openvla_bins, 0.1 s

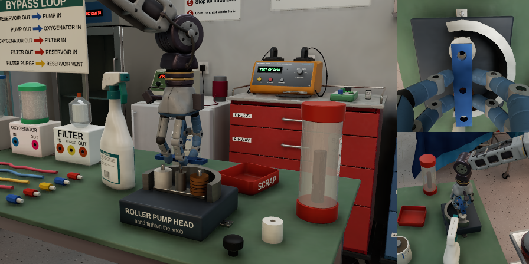R -38 51 831, 0 98 20, 46 -18 87, 18, tips 18 -17 146, 18 17 146, -18 17 146, -18 -17 146. Base. Camera 352, 0 -98 -20

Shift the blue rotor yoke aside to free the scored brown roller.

130 124 131 128 128 128 8 128 128 128 128 128 128 128 128 128 128 128 128 128 128 128
